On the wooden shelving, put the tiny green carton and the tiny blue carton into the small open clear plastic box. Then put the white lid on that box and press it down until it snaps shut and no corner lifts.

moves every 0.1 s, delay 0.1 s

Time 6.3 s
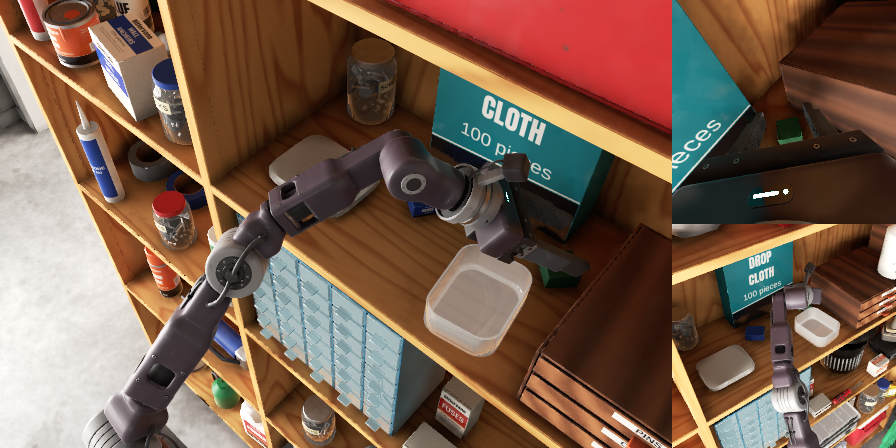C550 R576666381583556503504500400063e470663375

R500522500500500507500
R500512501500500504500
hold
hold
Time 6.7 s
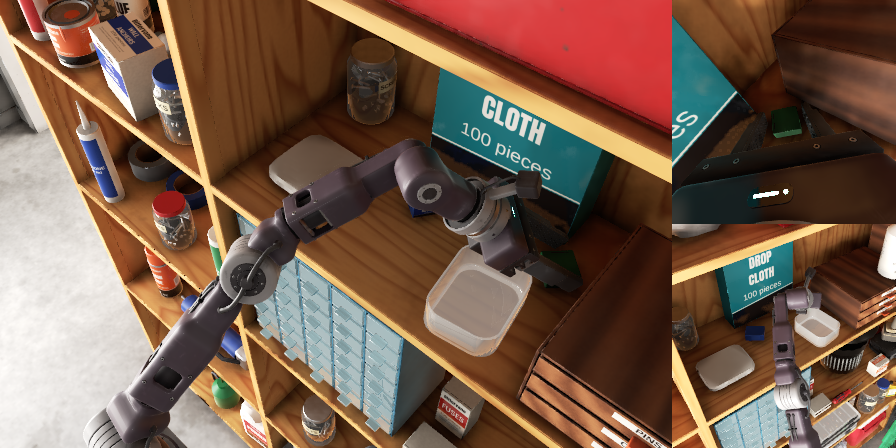C550 R576674381577564503504500400060e473665374

R500500500500500500481
hold
hold
hold
hold
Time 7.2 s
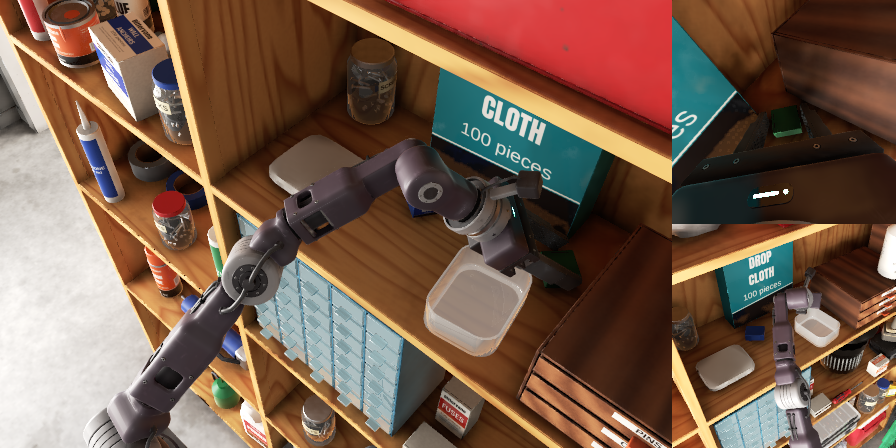C550 R576674381577564503503500400044e473666374

R500500500500500500495
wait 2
R499486500500500496500
R498472498500501492500
R490460493500507490500
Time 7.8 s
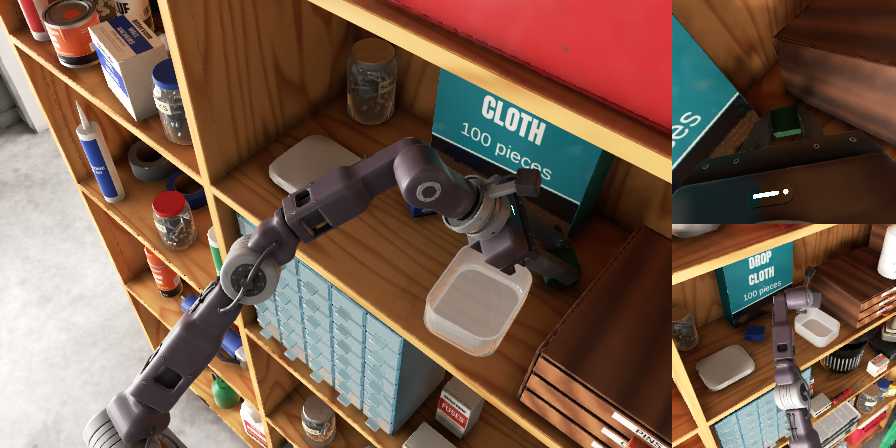C550 R576671381579562503503500400043e473665374

R482460486500513491500
R469469477500522495500
R460484469500528501500
R453497465501532505500
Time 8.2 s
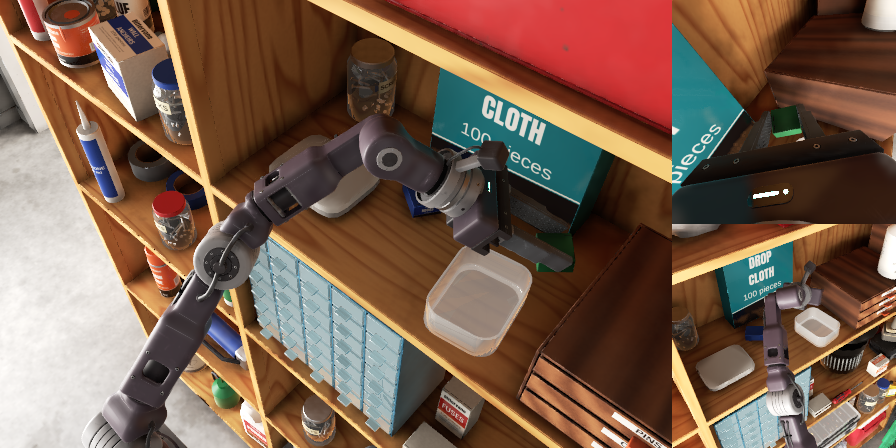C550 R567658375583554486483501401043e465661377

R452504464502531507500
R458506469503526506500
R469506477502519505500
R482504487501511503500
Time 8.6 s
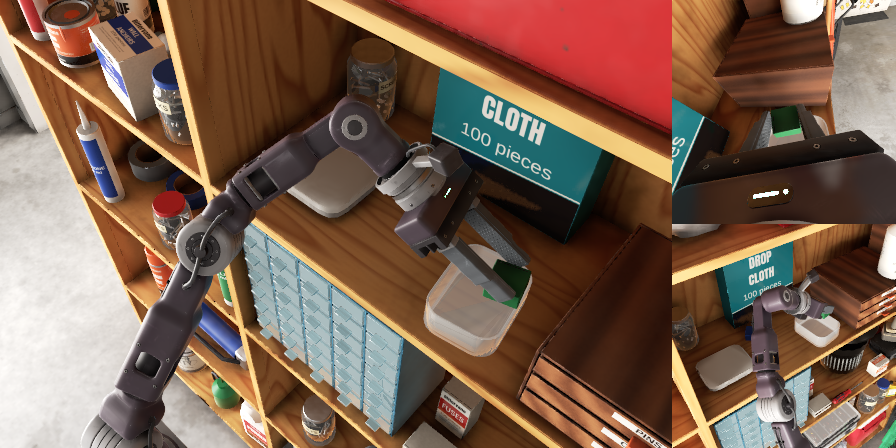C550 R551658363569560460449501414043e460660381

R492503494500505502500
hold
hold
hold
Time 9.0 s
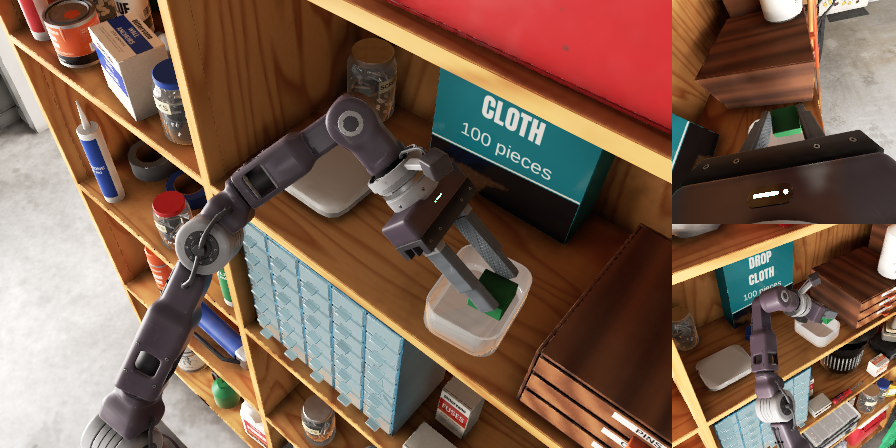C550 R548659360565562456443500418043e460660382

R501511500501500501500e495502507
R501522500501500502500
R501527500501500502500
R500525499
R501522499
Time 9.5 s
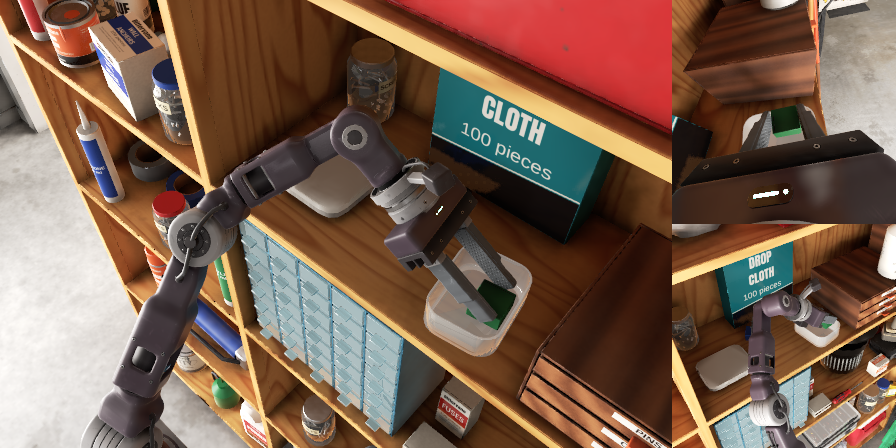C550 R548666360563564456443500418043e456661385

R502518499501500500510
R502511499501500500506
hold
hold
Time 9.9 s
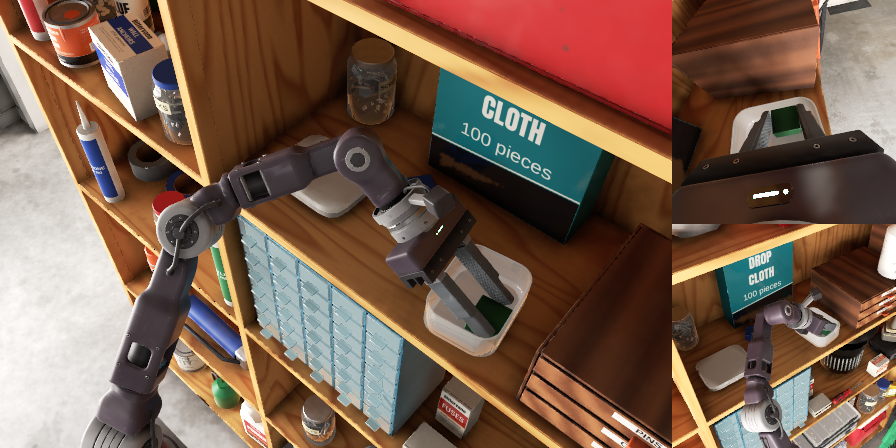C550 R549673360563564457443500418044e452661388

hold
hold
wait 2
R500489500
R500478502
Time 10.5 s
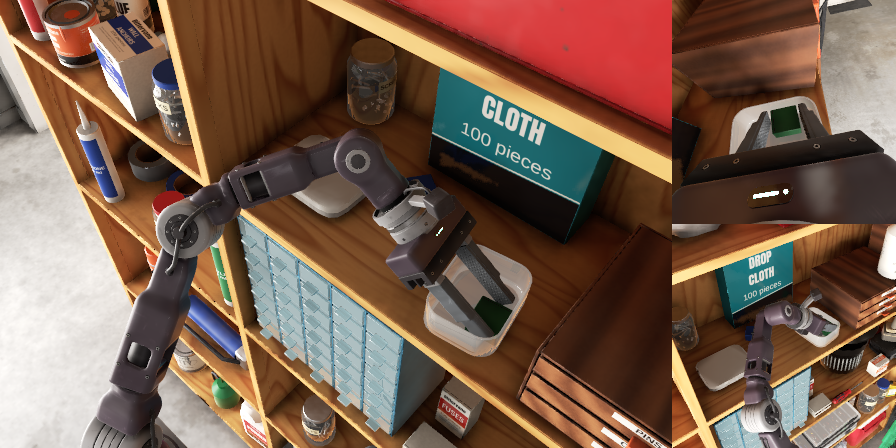C550 R549673360563564457443501418049e452661388

R498471508500497501500
R496472518500493502500
R492482535500485503500
R488493552500478504510
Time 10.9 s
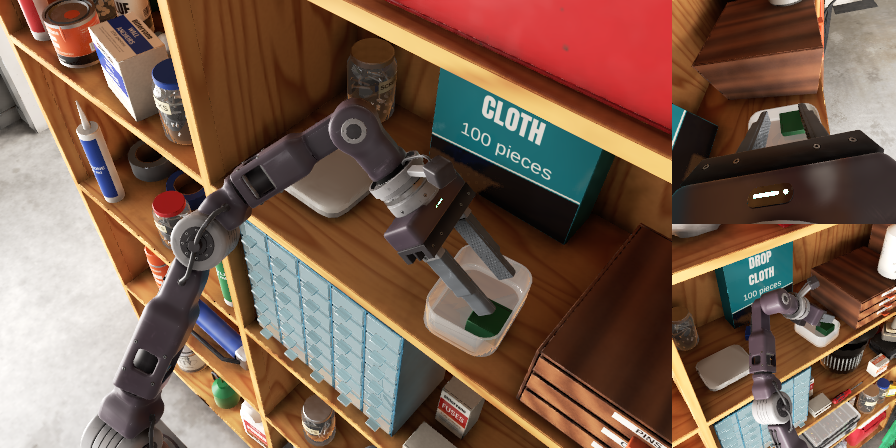C550 R548663364565565461448500414049e458660383

R485503562501474505500
R485508563501474505520
R485510564502474505500
R485511564502474505525
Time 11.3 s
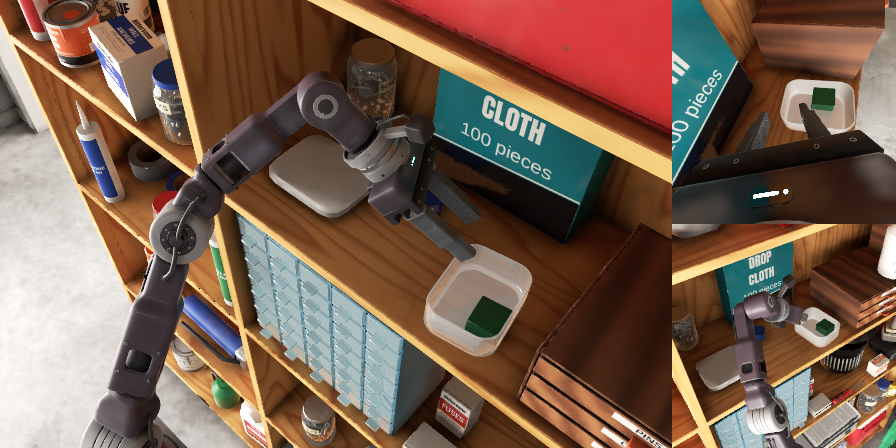C550 R542664387570570483479498402064e451657384

R485510560502475505500
R486509555501477504504
R489507543501482503500
R492505530501487502500
